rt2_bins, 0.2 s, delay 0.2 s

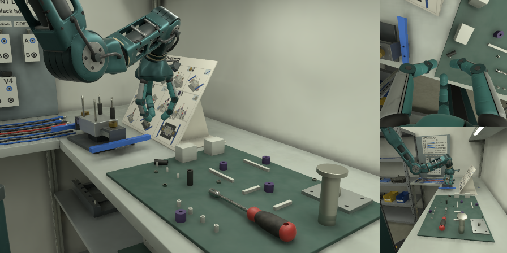R 523 -101 140, 1 1 -100, -80 -60 -1, 31, tips 0 -24 153, 20 12 152, -20 12 152. Base. Camera -393 -400 361, 94 21 -26, 22 -98 0

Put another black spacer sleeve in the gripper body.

0 126 125 111 129 128 126 202 128 128 128 128 128 128 128 128 128 128 128 128
